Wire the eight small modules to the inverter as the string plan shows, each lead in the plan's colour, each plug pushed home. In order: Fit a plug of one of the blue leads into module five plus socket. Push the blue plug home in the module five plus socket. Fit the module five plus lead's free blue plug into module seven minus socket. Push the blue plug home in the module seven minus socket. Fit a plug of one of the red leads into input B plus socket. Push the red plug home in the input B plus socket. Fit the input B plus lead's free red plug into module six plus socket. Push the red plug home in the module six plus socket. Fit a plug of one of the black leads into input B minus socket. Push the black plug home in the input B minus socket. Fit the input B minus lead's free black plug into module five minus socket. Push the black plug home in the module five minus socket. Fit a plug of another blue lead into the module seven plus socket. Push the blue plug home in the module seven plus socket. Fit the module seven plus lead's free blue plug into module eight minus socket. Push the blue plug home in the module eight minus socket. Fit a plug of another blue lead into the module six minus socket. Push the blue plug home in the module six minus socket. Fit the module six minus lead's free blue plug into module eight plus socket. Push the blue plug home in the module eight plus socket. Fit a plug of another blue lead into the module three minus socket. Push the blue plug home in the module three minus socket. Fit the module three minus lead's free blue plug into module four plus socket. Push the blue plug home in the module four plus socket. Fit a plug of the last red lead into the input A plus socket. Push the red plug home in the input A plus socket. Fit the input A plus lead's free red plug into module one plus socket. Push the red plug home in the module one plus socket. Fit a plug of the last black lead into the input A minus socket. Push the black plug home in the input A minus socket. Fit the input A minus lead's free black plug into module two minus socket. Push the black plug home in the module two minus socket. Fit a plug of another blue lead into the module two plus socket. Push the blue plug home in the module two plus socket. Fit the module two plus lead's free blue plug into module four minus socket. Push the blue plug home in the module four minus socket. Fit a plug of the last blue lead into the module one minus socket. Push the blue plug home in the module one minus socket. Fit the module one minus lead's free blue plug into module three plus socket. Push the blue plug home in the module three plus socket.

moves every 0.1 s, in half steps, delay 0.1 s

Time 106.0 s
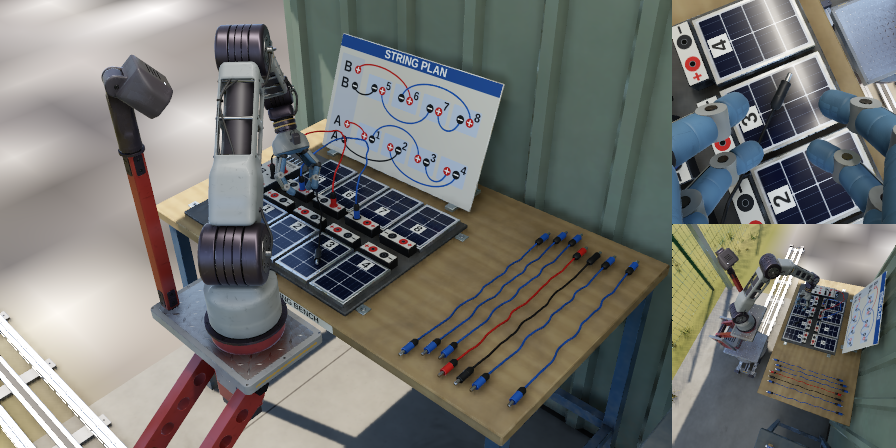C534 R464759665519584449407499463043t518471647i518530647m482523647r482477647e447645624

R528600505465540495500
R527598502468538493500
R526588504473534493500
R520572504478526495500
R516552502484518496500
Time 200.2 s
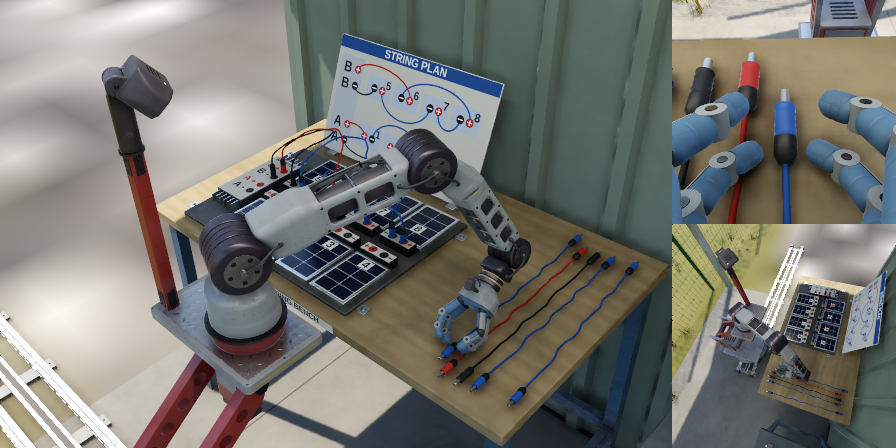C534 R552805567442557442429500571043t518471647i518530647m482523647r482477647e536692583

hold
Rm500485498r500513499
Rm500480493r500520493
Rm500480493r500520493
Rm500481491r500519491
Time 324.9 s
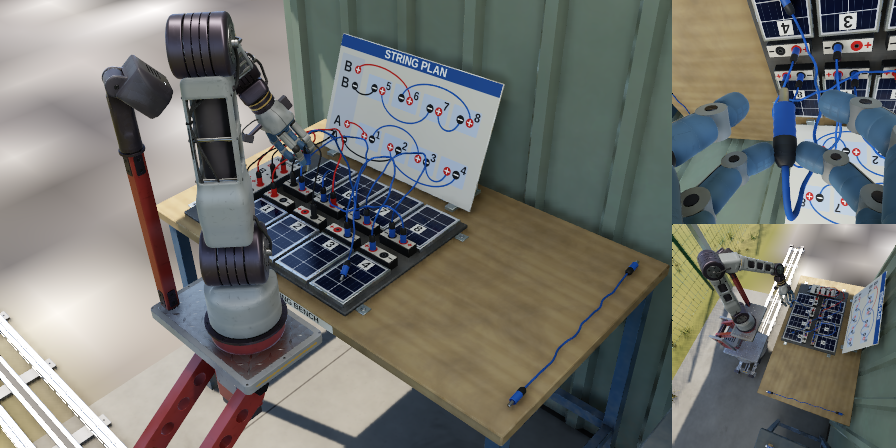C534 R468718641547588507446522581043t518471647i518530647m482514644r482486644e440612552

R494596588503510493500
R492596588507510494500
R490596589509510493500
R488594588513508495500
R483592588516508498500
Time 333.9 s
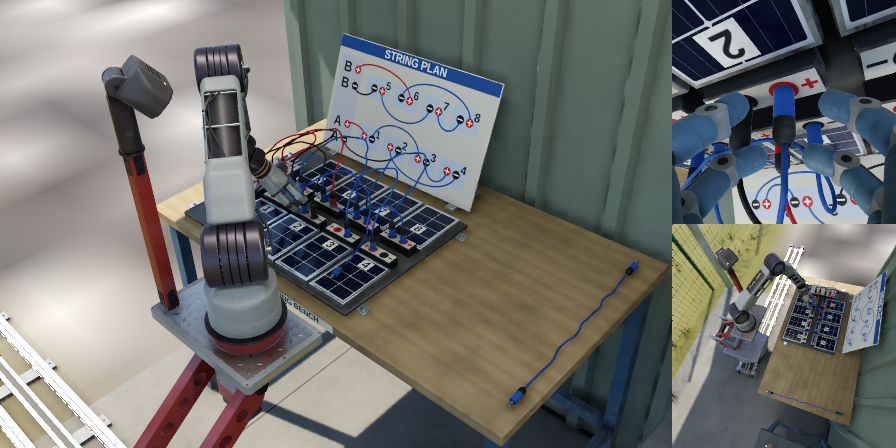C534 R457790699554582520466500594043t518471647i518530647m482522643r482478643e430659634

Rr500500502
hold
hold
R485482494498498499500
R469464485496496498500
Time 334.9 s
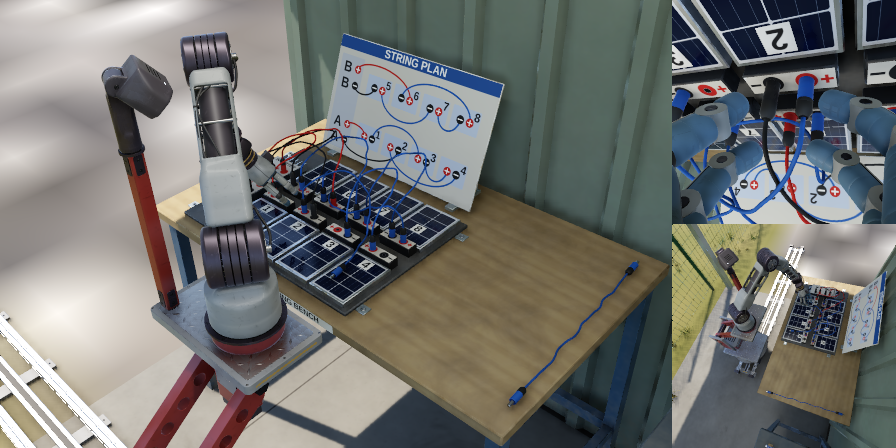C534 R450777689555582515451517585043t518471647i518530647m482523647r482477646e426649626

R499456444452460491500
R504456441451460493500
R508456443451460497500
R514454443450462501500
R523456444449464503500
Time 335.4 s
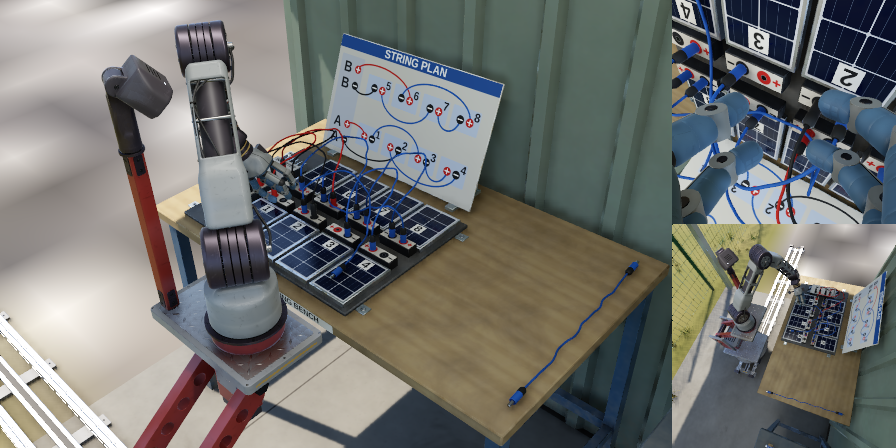C534 R450766674556583501427549548043t518471647i518530647m482523647r482477646e426640617

R532456444448464507500
R538458444448466511500
R546462450450468516500
R552466452450470521500
R560470458453470526500
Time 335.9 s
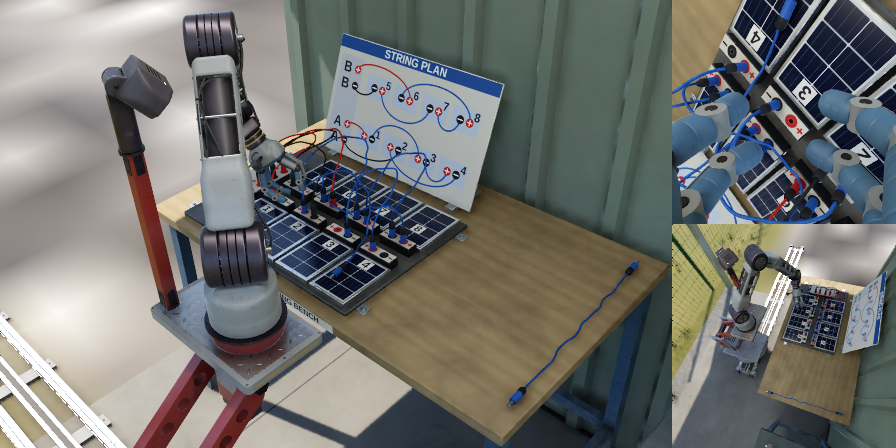C534 R460755660550584481414551500043t518471647i518530647m482523647r482477646e433632609

R565472462455472531500
R567476463460476535500
R566480466463478537500
R558484470473480534500
R548488477479482530500
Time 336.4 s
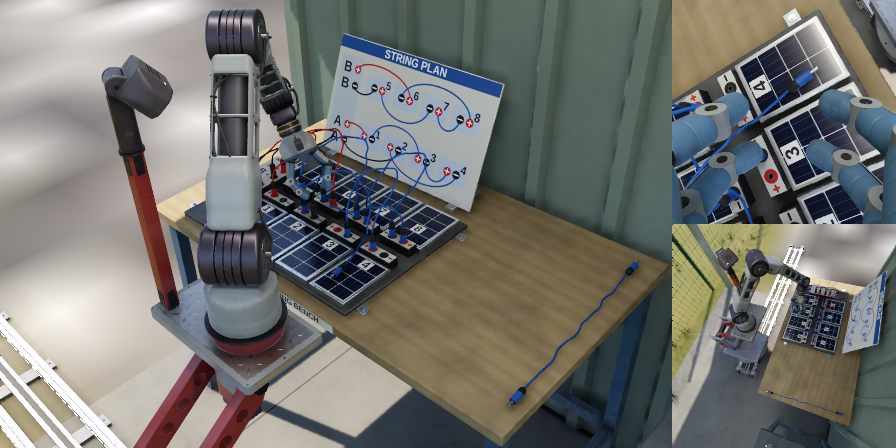C534 R475749650532586460408518466043t518471647i518530647m482523647r482477646e446630605

R535490482486488524500
R526496489491492518500
R513496495
hold
hold
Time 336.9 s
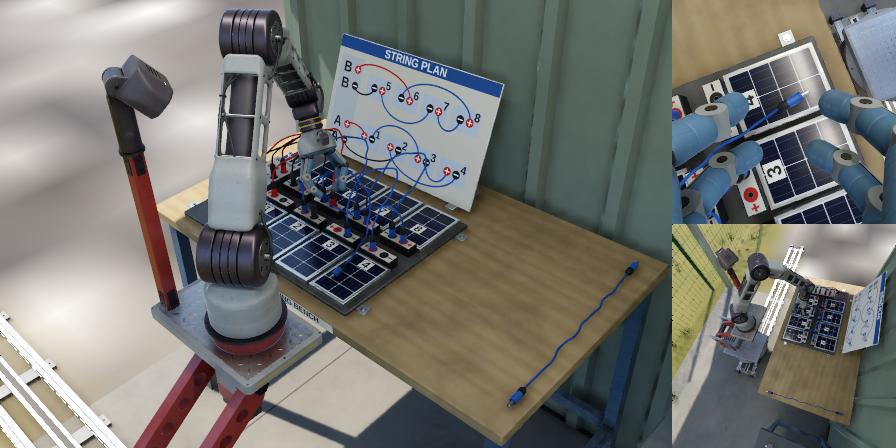C534 R482747646521587455409500458043t518471647i518530647m482523647r482477646e453630605

hold
R506516500497510501500
R515532500495524502500
R527550502493540501500
R532558502491550501500
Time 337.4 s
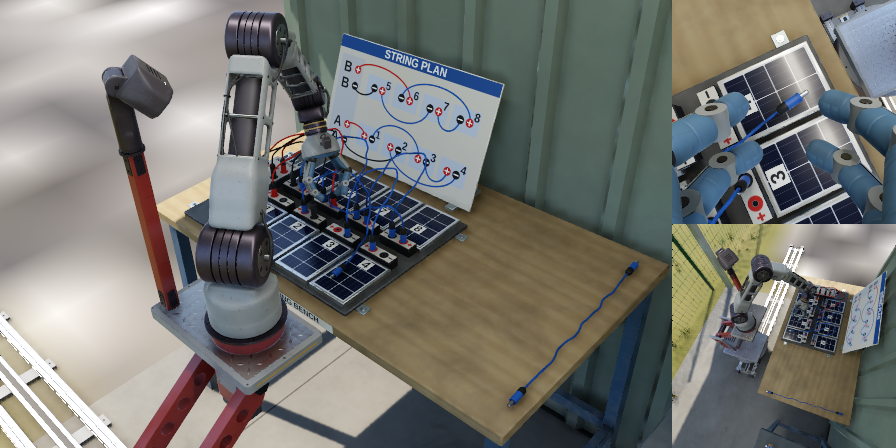C534 R484751646515586451405499468043t518471647i518530647m482523647r482477646e456632608

R537570504488556502500
R537574504488558502500
R536576502488560502500
R532578500486560503500
R526580500485558505500
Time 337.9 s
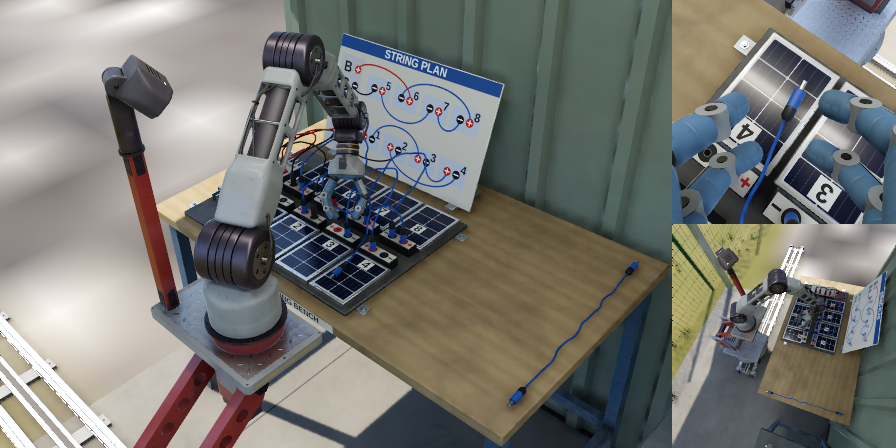C534 R492769647486580442402497519043t518471647i518530647m482523647r482477646e472649621

R519580497483554504500
R509572493483546504500
R502562494485536505500
R498544495488526504500
R498530495491518501500
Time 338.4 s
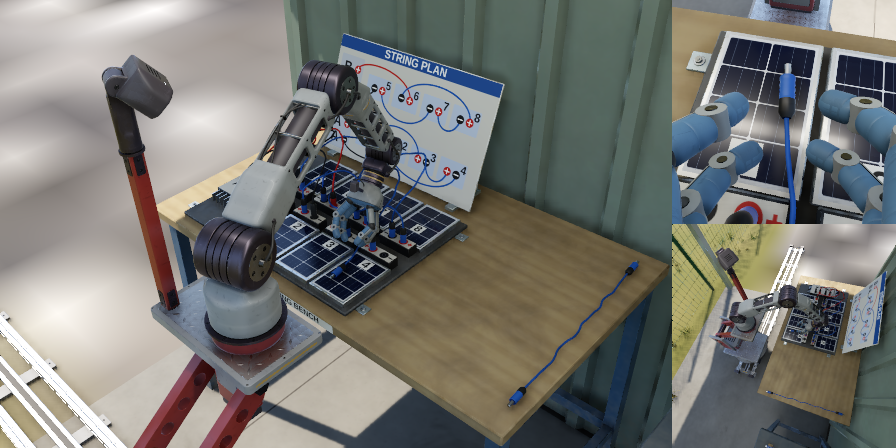C534 R494787646459570442418499557043t518471647i518530647m482523647r482477646e488670628

R499516497496510500500
hold
R500502500
hold
hold
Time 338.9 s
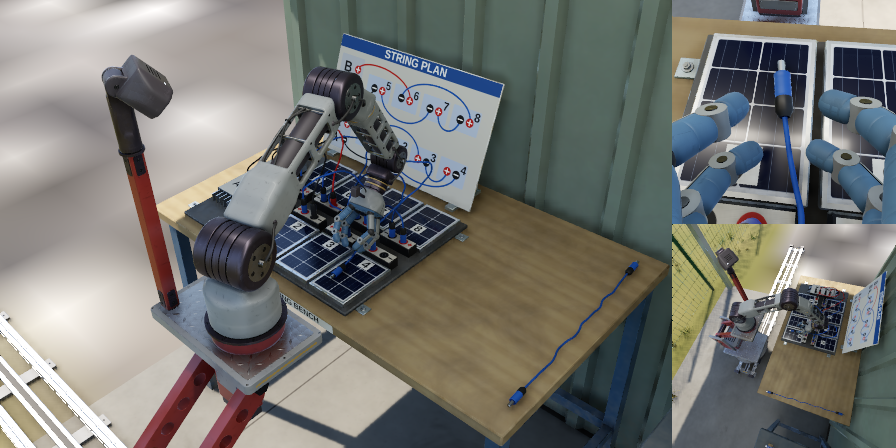C534 R494789645455568443422500562043t518471647i518530647m482523647r482477646e491674629

hold
hold
hold
hold
R492518488499498502500
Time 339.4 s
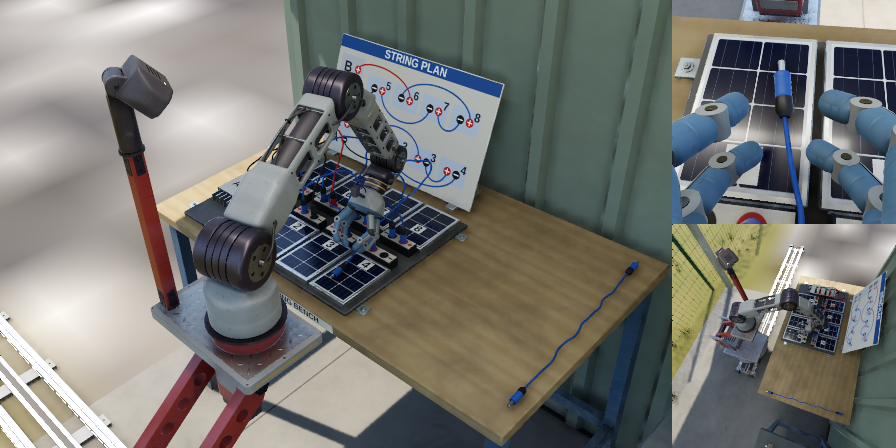C534 R494789645455569443422500562043t518471647i518530647m482523647r482477646e491674629

R481536477499494502500
R474542468
R471536465500496500500
R475524466
R477512471499498502500
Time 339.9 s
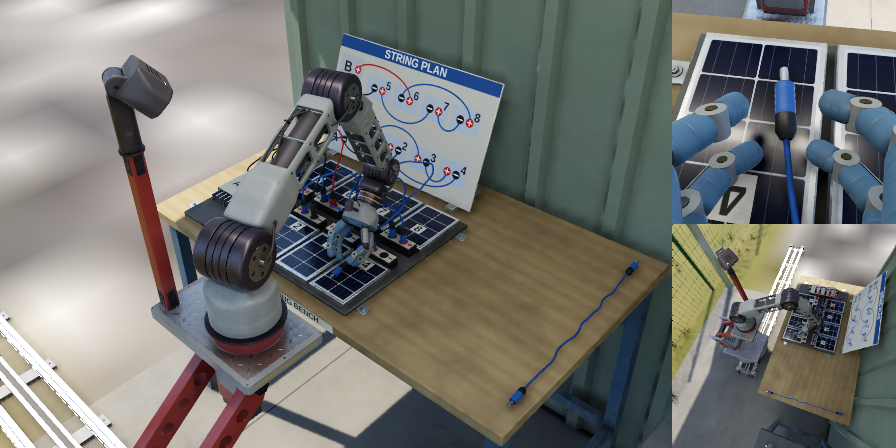C534 R489797639457569441419501559043t518471647i518530647m482523647r482477646e490675630

R486506481
hold
R500500500
hold
hold
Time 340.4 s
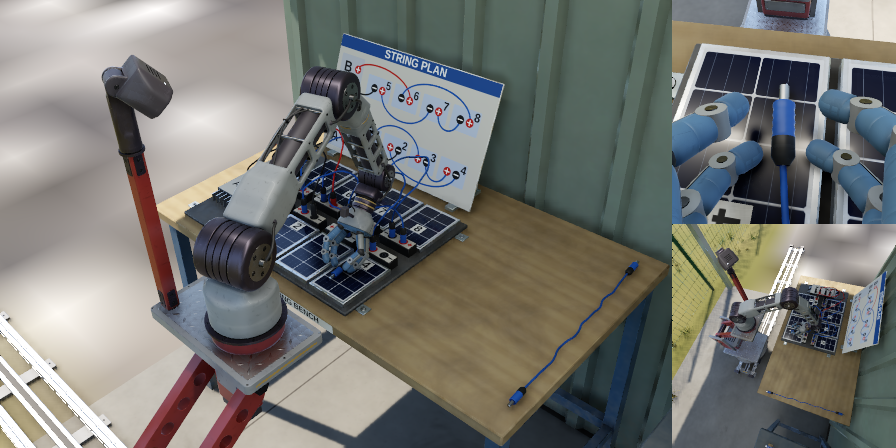C534 R487798636457568441419500559043t518471647i518530647m482523647r482477646e489674630

hold
hold
Rm500498500r500502500
Rm500484497r500515497
Rm500480493r500520493
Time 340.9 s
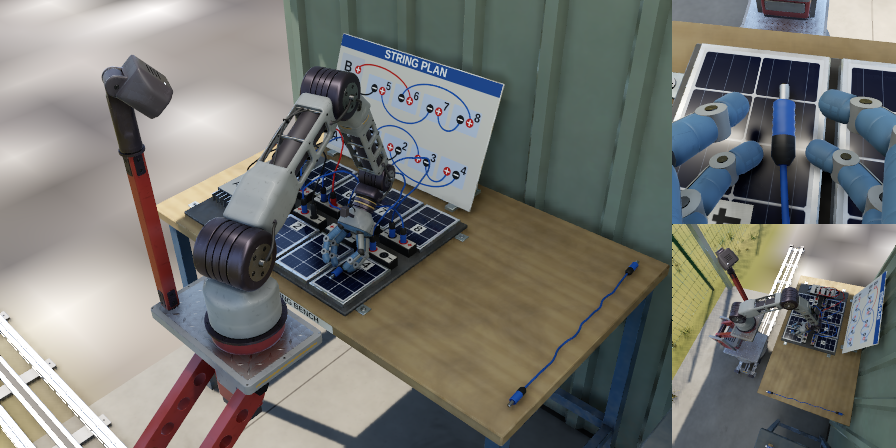C534 R487798636457568441419500559043t518471647i518530647m482522647r482478646e489674630

Rm500480492r500520492
Rm500481491r500519491
Rm500481491r500519491
hold
hold
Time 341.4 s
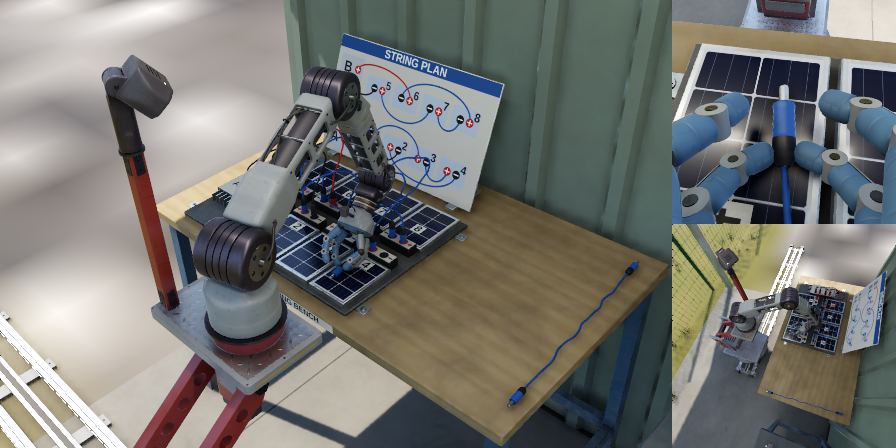C534 R487798636457568441419500559043t518471647i518530647m482514645r482486644e489674630

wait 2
R500478500503496497500
R503456499507490492500
R504446500516478481500
R509456499522468472500
R510460497530462469500
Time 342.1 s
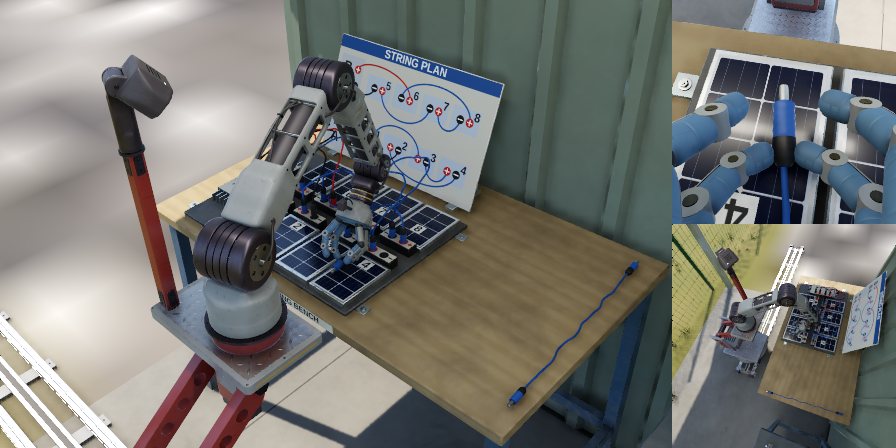C534 R488792636466574442415502553043t518471647i518530647m482514645r482486644e485665627

R514466497534460471500
R514466497539460473500
R518468499540460475500
R523466496543462479500
R528468496546464482500
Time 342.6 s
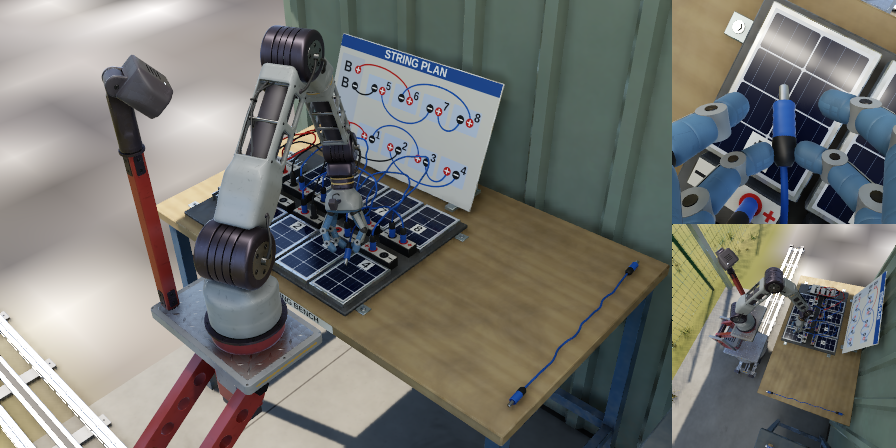C534 R493783636504593464404514524043t518471647i518530647m482514645r482486644e471642615

R531468498550466488500
R535470499553468491500
R539474501554472496500
R542478502552478500500
R549486507550482505500
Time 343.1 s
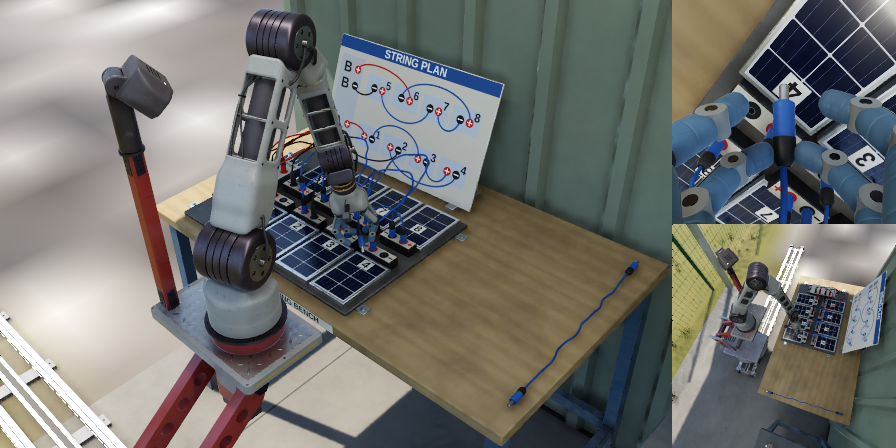C534 R502775636519598511402518503043t518471647i518530647m482514645r482486644e469628595

R551496508552484510500
R551512508552484517500
R553526507550486520500
R544540509543488522500
R529548508533490520500
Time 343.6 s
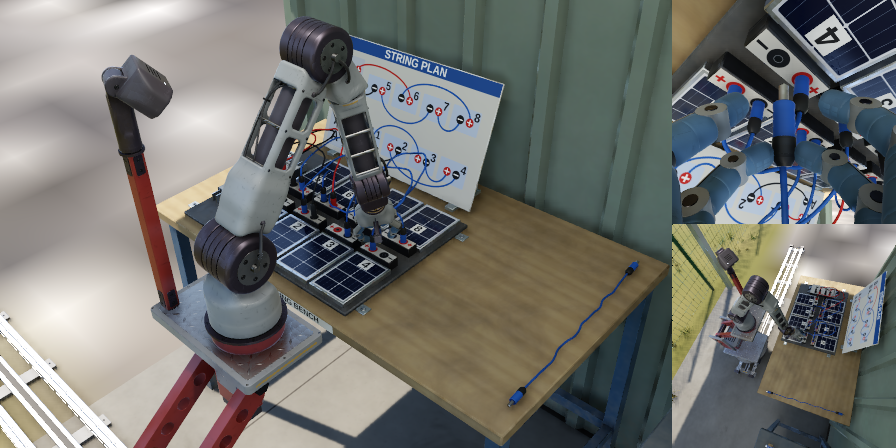C534 R514776639505584554400509495043t518471647i518530647m482514645r482486644e489632587

R515548510521494513500
R508540507
R500526504
hold
R499502502
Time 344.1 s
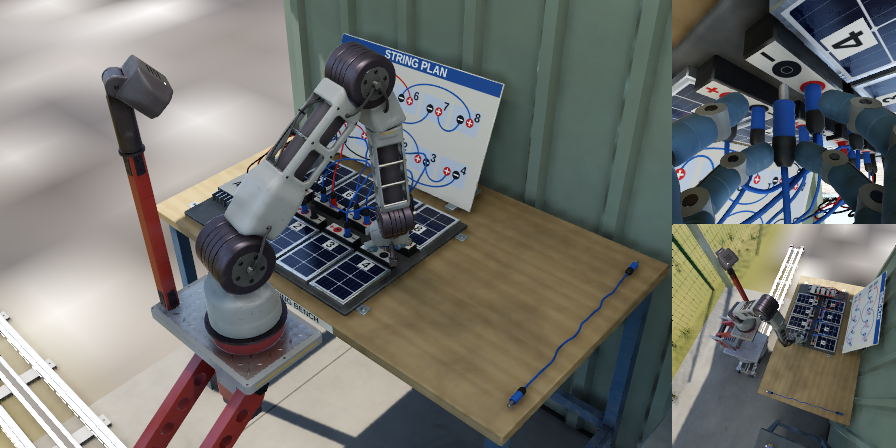C534 R518786642494574567400500491043t518471647i518530647m482514645r482486644e506646589

hold
hold
R498508499502500501500
R496516498504500500500
R497516497
